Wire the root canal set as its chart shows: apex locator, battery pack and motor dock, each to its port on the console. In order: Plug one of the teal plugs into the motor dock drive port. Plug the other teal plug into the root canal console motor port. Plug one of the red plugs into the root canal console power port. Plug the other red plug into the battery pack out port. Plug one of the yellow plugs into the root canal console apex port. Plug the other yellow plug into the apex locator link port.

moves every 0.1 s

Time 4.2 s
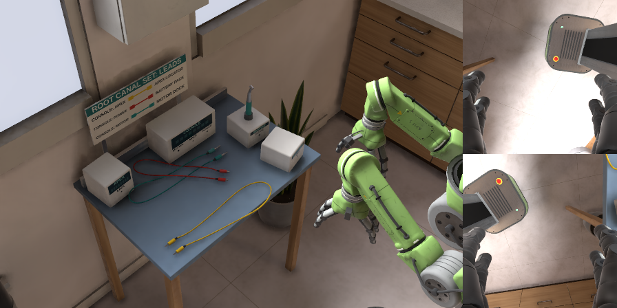C546 R594789522496600497442500582126t518426647i518574647m482574647r482426647e662757496 L574789464505600507594498465126t518574647i518426647m482426647r482574647e617756405

hold
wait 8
R498501501
R483507506500499500500
R466513513501496501500
R452516519503485502500e460510517 L500500500
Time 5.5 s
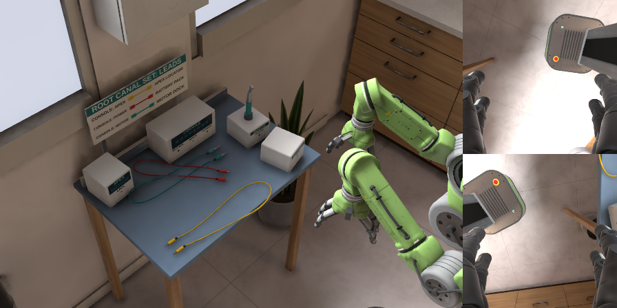C546 R585793526496600497439499579126t518426647i518574647m482574647r482426647e655759499 L574789464505600507594498465126t518574647i518426647m482426647r482574647e617756405

R448514522505474504500e460506516 L500500500
R455509520506466506500
R466503517507463507500
R476499513509462506500
R481498511510462505500
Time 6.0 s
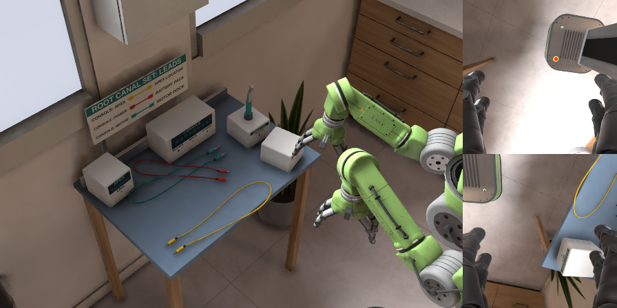C546 R565797535488599504405487529126t518426647i518574647m482574647r482426647e640761505 L574789464505600507594498465126t518574647i518426647m482426647r482574647e617756405

R483497510510462504500
R485496510511463504500
R486496509511463503500
R488495509512463502500
R490495509513463501500
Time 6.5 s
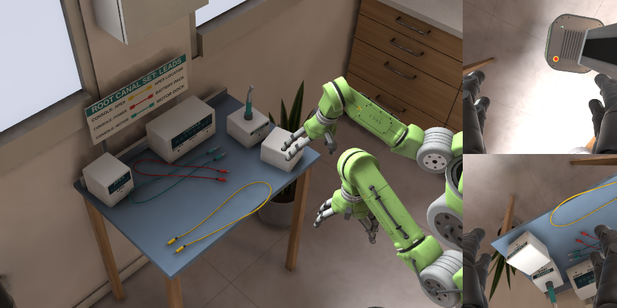C546 R557795540478597512409484461126t518426647i518574647m482574647r482426647e638760506 L574789464505600507594497465126t518574647i518426647m482426647r482574647e617756405

R492494509513463501500 L500502501
R494495509514464500500 L495514508
R495495510515464499500 L488528518500502501500
R495495510515465498500 L479538529502506503500
R496495511516465498500e501498500 L473540537503511507500e482528522
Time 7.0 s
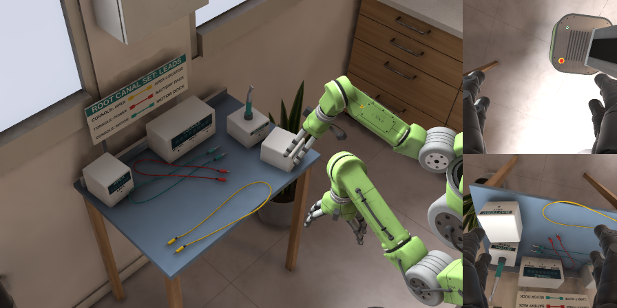C546 R553792546470593519452503412126t518426647i518574647m482574647r482426647e639760506 L568801473503600507591500460126t518574647i518426647m482426647r482574647e612765411

R497496512517465498500e507497498 L468536542505519511500e491513513
R499496511517465497500 L467529544506525515500
R500494511518466497500 L469519542506529518500
R501495511518467496500 L472513539505530520500
R501494511519467495500 L477509538503530521500
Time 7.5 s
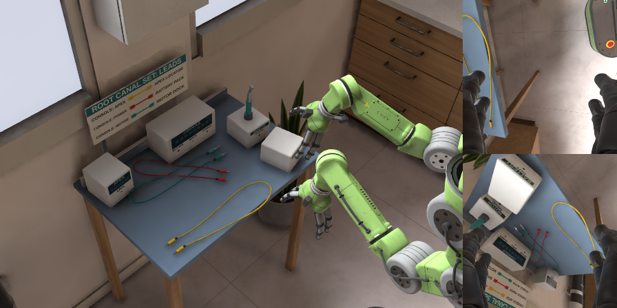C546 R552790552461588526512533406126t518426647i518574647m482574647r482426647e642759505 L551814494482597517560525424126t518574647i518426647m482426647r482574647e605770421

R502495511520467495500 L482508538501530522500
R502495512520467494500 L489508540500530523500
R503495513521468494500 L494508541498529523500
R503495512521468493500 L498508542496528524500
R505496512522469493500 L502508543495527525500
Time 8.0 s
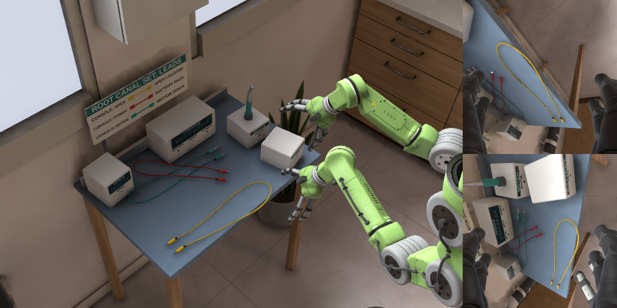C546 R553787559454582533563557446126t518426647i518574647m482574647r482426647e646760504 L545818516457586527504532405126t518574647i518426647m482426647r482574647e604774428

R505495513522470492500 L505508544494526525500
R505495513523470492500 L508508544492526525500
R505495513524470491500 L510508543491524525500
R506496513524471491500 L511508540490521524500
R507495513525472491500 L511506532492516519500
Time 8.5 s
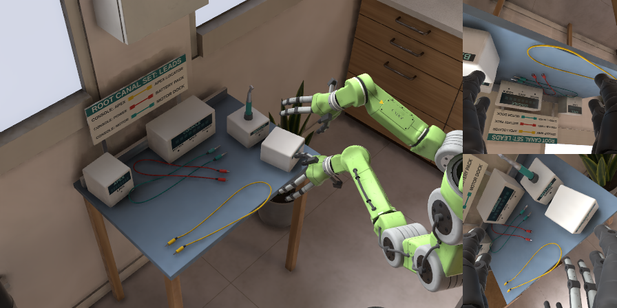C546 R555785567447575539584554511126t518426647i518574647m482574647r482426647e650760503 L549822538437569536456507410126t518574647i518426647m482426647r482574647e605774439

R507495512525472490500 L508504522495511513500
R506495511522476491500 L505501511497506507500
R503496506513487495500 L502499503499503503500
R501499501505496498500
Re499508500 Le500507497
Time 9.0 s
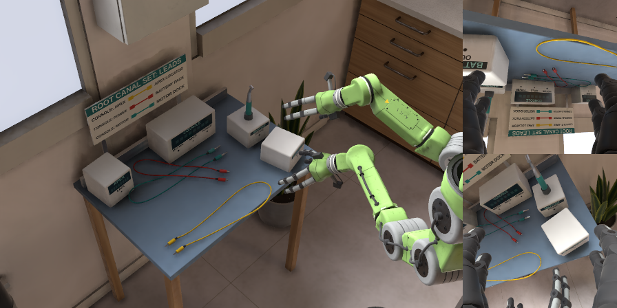C546 R557784571443570542581538545126t518426647i518574647m482574647r482426647e653761501 L550823542434564539449499414126t518574647i518426647m482426647r482574647e606774443

hold
hold
hold
R501499498
hold
R501498497 L500499498
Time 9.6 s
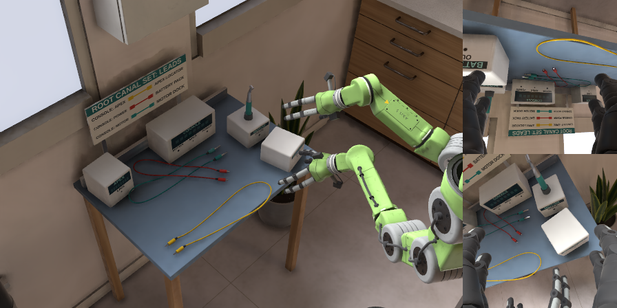C546 R557784571443570543581538545126t518426647i518574647m482574647r482426647e653762502 L550823542434564539449500414126t518574647i518426647m482426647r482574647e606776442

R501498497 L500499497
R501498497
hold
hold
hold
Re498507501 Le500499500
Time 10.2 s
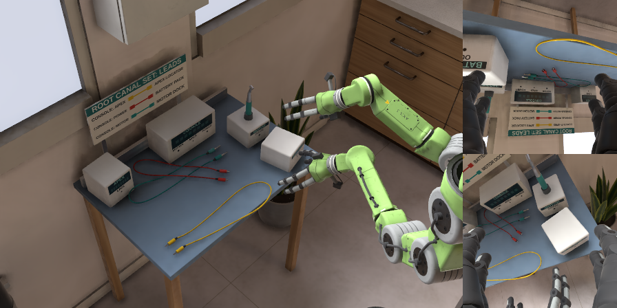C546 R557783570443570543581538545126t518426647i518574647m482574647r482426647e653761501 L550823542434564539449500414126t518574647i518426647m482426647r482574647e606776442

Re497512502 Le500498500
Re496514503 Le500498500
hold
hold
hold
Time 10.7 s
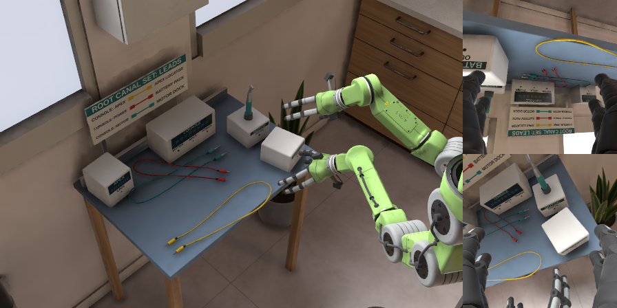C546 R557783570443570543581538545126t518426647i518574647m482574647r482426647e652766502 L550823542434564539449500414126t518574647i518426647m482426647r482574647e606775442

hold
hold
B504494499
B512482496
B520468494
B527458492
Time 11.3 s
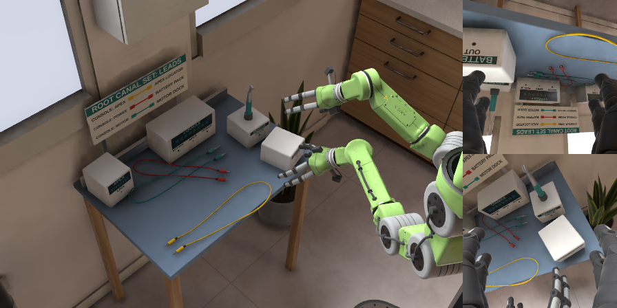C546 R557782579444570544581538544126t518426647i518574647m482574647r482426647e652766510 L550822551434564540448500415126t518574647i518426647m482426647r482574647e605775450

B530452491
B531451490
B528456491
B523464493
B515477495
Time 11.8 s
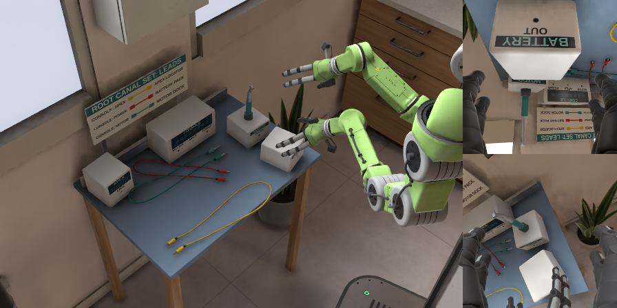C546 R559784612445571544583538541126t518426647i518574647m482574647r482426647e652766537 L551823584436565541446499416126t518574647i518426647m482426647r482574647e604775478

hold
hold
hold
hold
hold
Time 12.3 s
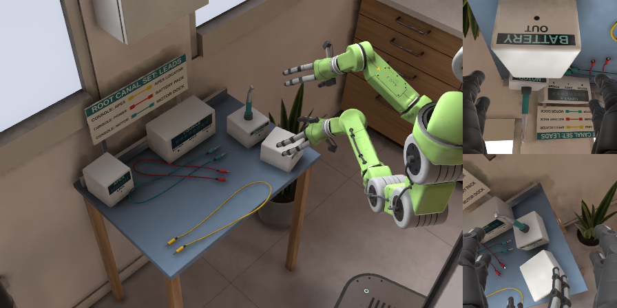C546 R560783610445570545583538542126t518426647i518574647m482574647r482426647e652766539 L552823582436564542445500416126t518574647i518426647m482426647r482574647e603775481

hold
hold
hold
hold
hold
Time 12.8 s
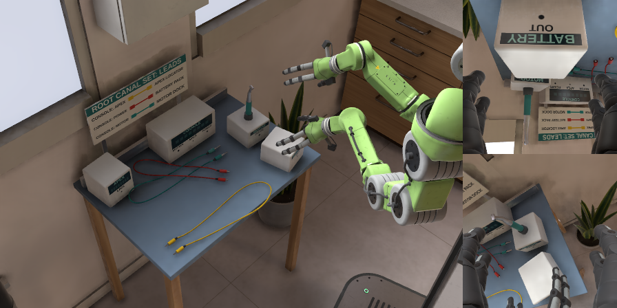C546 R560783612445570545583538541126t518426647i518574647m482574647r482426647e652766539 L552823584436564542445500416126t518574647i518426647m482426647r482574647e603775482

L500501498
L499513500
L497525501500499500500
L498529500
L499525499
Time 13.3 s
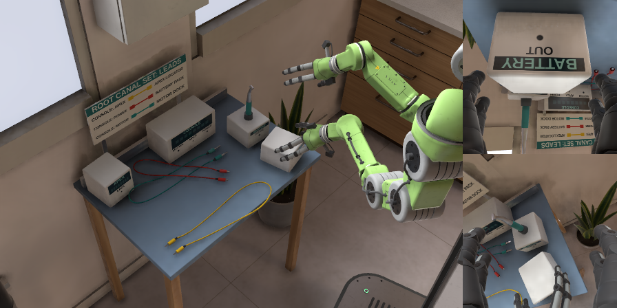C546 R560784612445570545583538541126t518426647i518574647m482574647r482426647e652766540 L551833584435564541446499416126t518574647i518426647m482426647r482574647e603776483

L500523498501500500500
L500520498
L501512498
hold
L501500499
Lt500497500i500503500m500503500r500497500
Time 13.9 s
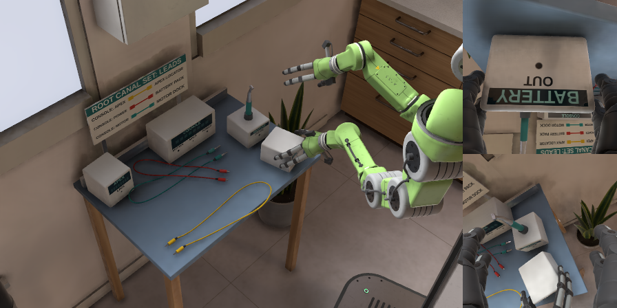C546 R560783612445570545583538541126t518426647i518574647m482574647r482426647e652766539 L551840584435564541446500416126t518574647i518426647m482426647r482574647e603777485

Lt500492500i500508500m500508500r500492500
Lt500488500i500512500m500512500r500488500
Lt500490500i500511500m500511500r500489500
Lt500492500i500504500m500504500r500496500
Lt500495500i500498500m500498500r500496500
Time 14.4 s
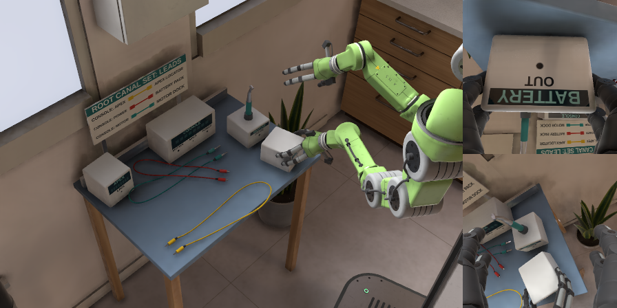C546 R560783612445570545583538541126t518426647i518574647m482574647r482426647e652766539 L551840584435564541446500416108t518560647i518437647m482437647r482561647e603777485

Lt500500502i500510502m500510502r500491502
Lt500488503i500532502m500532502r500472501
L500499499t500474502i500550497m500550497r500456497
Lt500470500i500551495m500551495r500451495
hold
hold
